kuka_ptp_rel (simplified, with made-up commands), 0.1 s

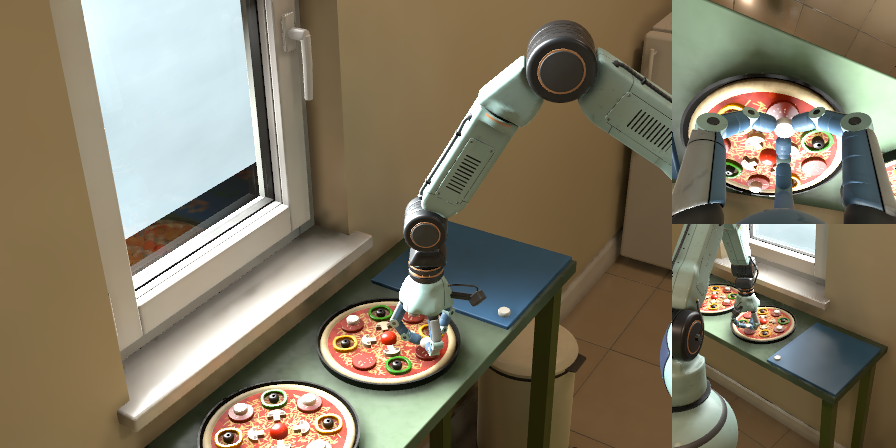R joints -17 41 103 -5 29 -49, 460 144 38, 0 -1 -100, 34 94 -1, 19, tips 0 -18 132, 16 9 132, -15 8 133. Torso joints 284. Base. Camera -81 1436 1097, 42 -76 -50, -89 -46 -5

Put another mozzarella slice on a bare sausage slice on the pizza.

PTP_REL {A1 -0.01, A2 0.55, A3 -0.17, A4 -0.06, A5 -0.38, A6 0.08}
GRIP(4.5)
